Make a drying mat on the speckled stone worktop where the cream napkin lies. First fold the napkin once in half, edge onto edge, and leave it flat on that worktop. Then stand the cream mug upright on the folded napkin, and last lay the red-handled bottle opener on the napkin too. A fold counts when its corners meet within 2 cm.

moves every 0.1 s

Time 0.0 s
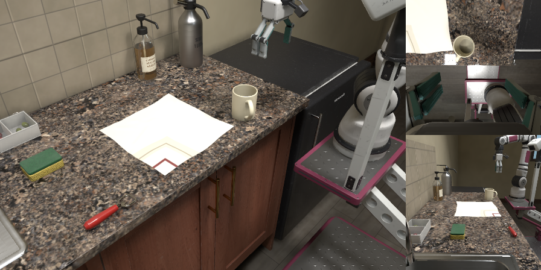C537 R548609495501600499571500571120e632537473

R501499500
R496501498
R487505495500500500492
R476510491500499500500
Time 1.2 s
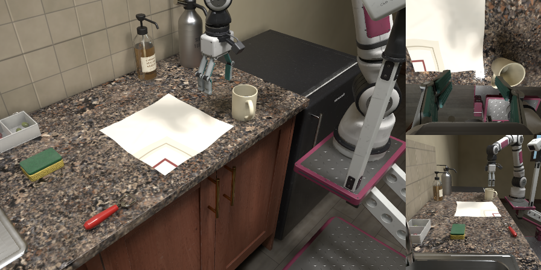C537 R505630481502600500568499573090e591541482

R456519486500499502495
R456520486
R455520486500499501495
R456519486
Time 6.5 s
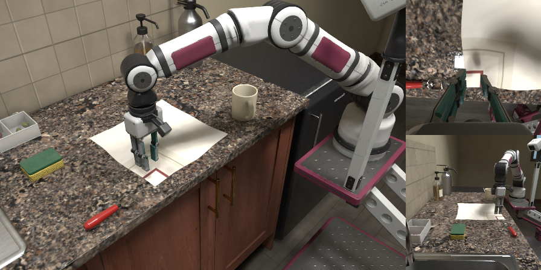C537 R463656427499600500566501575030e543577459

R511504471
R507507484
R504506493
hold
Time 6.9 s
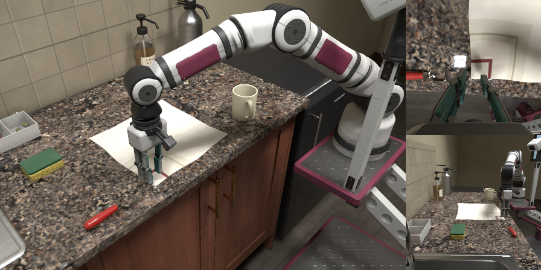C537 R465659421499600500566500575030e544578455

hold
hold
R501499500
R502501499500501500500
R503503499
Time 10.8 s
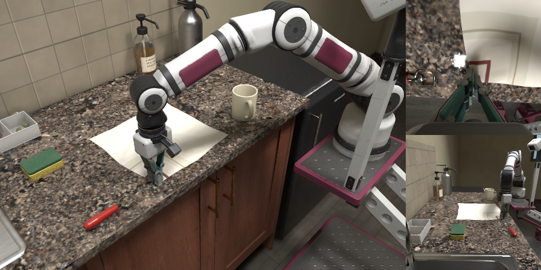C537 R467665422500600499567500575002e544577456

hold
hold
R507491506
R512483512
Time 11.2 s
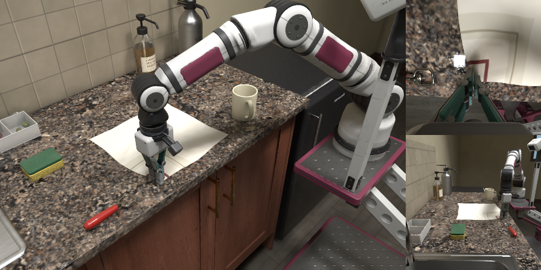C537 R469663424500600499567500575002e545576456

R517473518
R521467522
R523464524
R525466526
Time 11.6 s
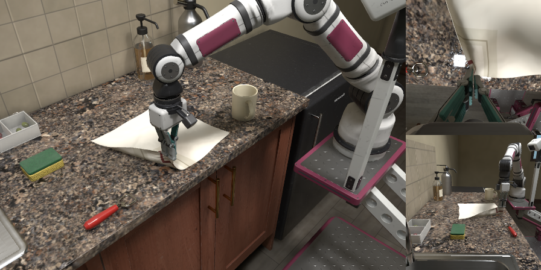C537 R478650434500600499567501575002e555563463

R527467528
R527470528501500500500
R528473529
R527477528
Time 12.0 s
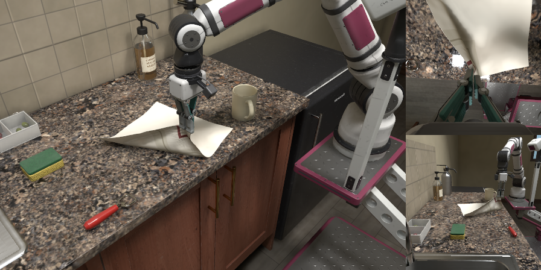C537 R489638447499600500567501575002e569552470

R522481524
R516487516
R509493509
hold
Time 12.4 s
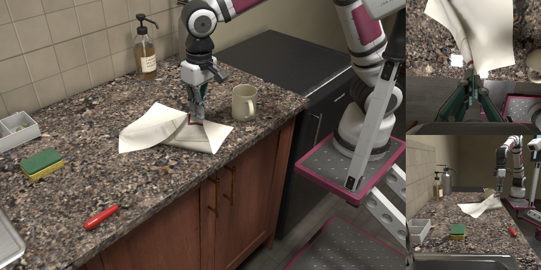C537 R495634453500600500567501575002e577547473

hold
hold
hold
hold
R502498500
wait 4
R508500507501498500500
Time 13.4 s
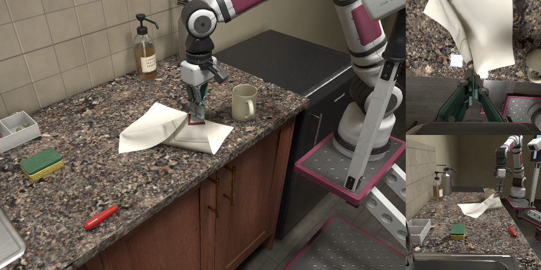C537 R495634453500600500567500575002e577547473

R517503515501495500500
R525505523500492500500
R530507527500490500500
R532510529500490500500
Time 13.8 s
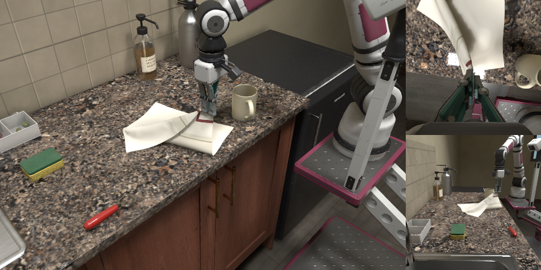C537 R504637462499600500558500581002e585543476

R531513529500490500500
R528519527501493499500
R523525525
R517529521
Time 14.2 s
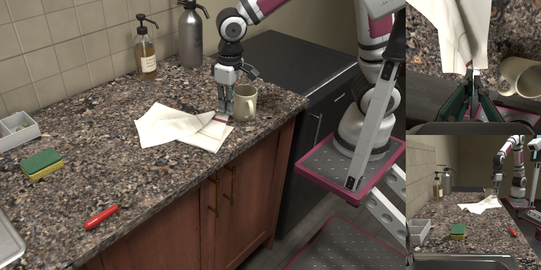C537 R516646474500600501550500587002e592541479

R512529516
R506526512
R499522507
R496520505
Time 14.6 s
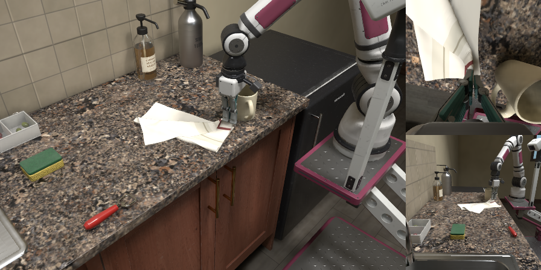C537 R518659480500600501550499587002e587542481

R495516504500500501530
R498508502
hold
hold
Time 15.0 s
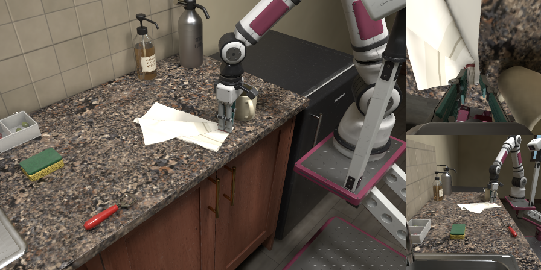C537 R517664481500600501550500587032e583544482

hold
hold
R500497500
hold
R501498500
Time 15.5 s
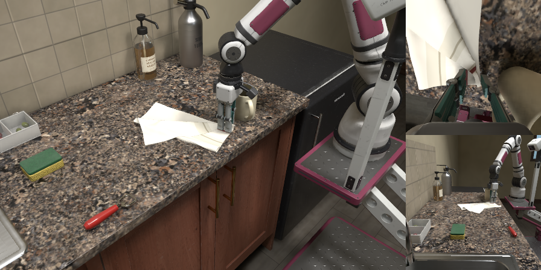C537 R517663481500600501550500587032e583544482

hold
hold
R500488499
R497479498
R489475496500496500500
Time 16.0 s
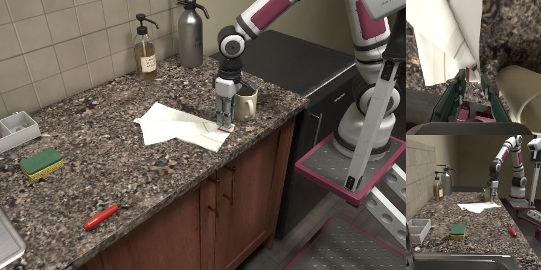C537 R515658480500600501549500587032e585543482

R480476493500492500500
R472483491500488499500
R467491490500484499500
R462497489500482500500
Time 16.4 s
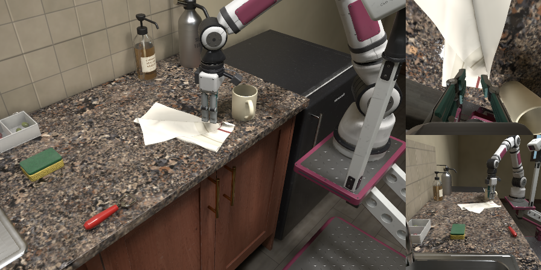C537 R502652476501600500530499595032e579546482

R459499487500481501500
R458500487500482501500
R458500486500482500500
R458500487500482500500
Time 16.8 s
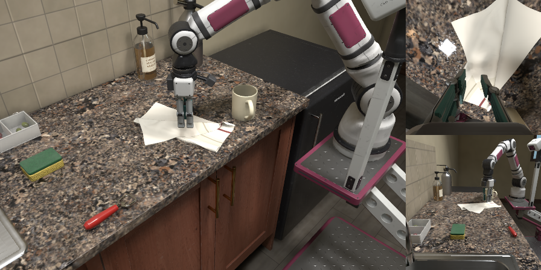C537 R483653470501600501502499600032e564555482

R459501487499482501500
R460501488500482501500
R463501488500483501500
R467502489500483501500
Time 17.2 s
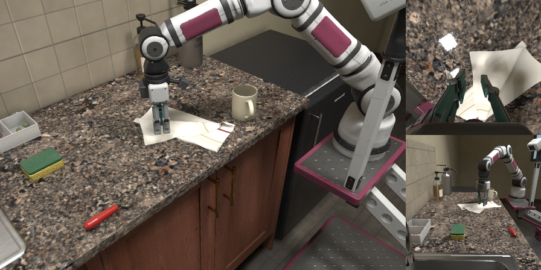C537 R465654465501600500475500597032e549568481

R474505493500486501500
R481509494500492501500
R488511496
R495507498
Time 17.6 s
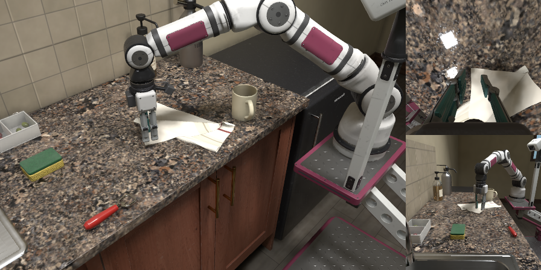C537 R457659462501600500465500594032e541577480

hold
hold
hold
R501499500
R501501500
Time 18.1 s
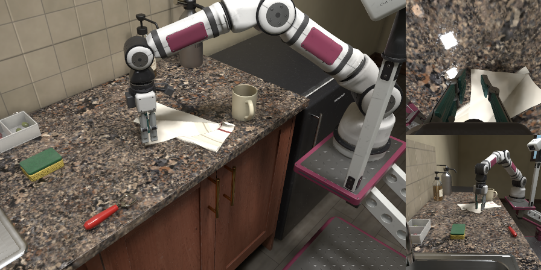C537 R457659462500600500465500594032e541578479

R501502501
R501502501
R501503500
R501503500500499500500
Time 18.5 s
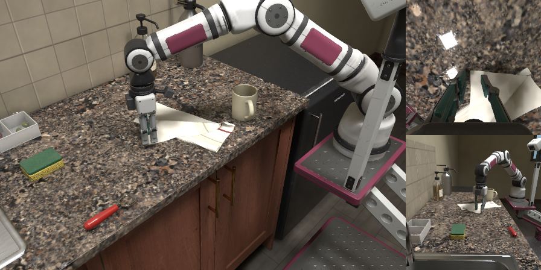C537 R457661462500600500465500594032e540579480

R501502500
R501502501
R501502500
R501502500
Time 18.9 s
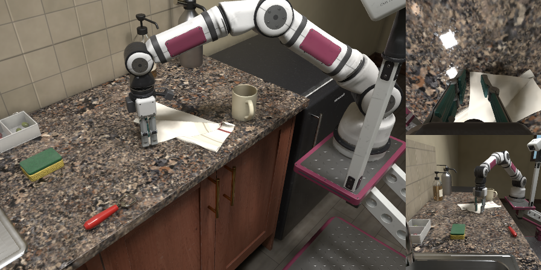C537 R457663463500600500465500594032e540579480

R501502500
R502503500
R502503500
R501502500
